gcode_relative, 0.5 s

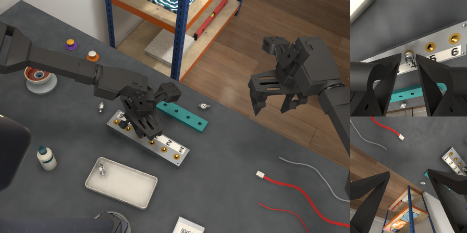R 375 -227 215, -3 5 -100, -58 81 6, 66. L 273 60 43, 1 0 -100, 52 86 0, 25. Camera -163 -172 882, 52 17 -84, 41 -91 8

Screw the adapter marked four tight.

T2 G91 G1 X-0.1 Y0.6 Z-1.7 A-0.5 B0.5 C59.2 S22.0
